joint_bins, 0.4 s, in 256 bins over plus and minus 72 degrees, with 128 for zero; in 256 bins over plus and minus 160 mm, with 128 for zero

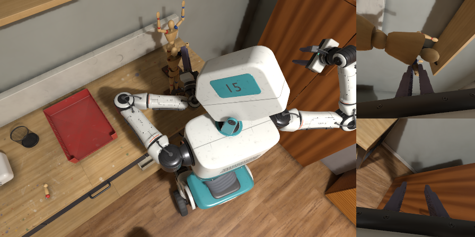R joints 99 113 -38 123 101 -102 -33, 282 -506 314, 68 -19 -71, 46 -65 61, 50. L joints 92 22 -92 134 -16 -100 26, 494 2 328, 94 -20 27, -15 49 86, 15. Torso joints 318. Base. Camera -174 316 1040, 43 -19 -88, -37 -93 2

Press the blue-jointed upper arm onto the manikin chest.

129 129 128 128 128 128 127 99 130 127 132 128 132 128 126 0 128 128 128 128
